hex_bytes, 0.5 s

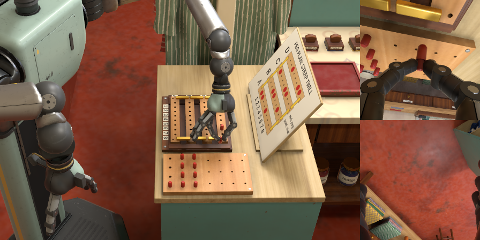R -254 1018 812, 0 100 0, 44 0 90, 126, tips 0 -75 145, 23 74 147, 0 74 147, -23 74 147. L 148 1235 1280, 2 88 -48, 99 5 13, 3, tips 0 12 145, 23 -91 138, 0 -9 147, -23 -91 138. Base. Camera 1300, 1 67 74, 100 -1 0

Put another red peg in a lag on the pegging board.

8017FA80180080080000080080080080080080080080080080080080072277A87190FB18A0BFFF800800800800800800800800800800800800800800800
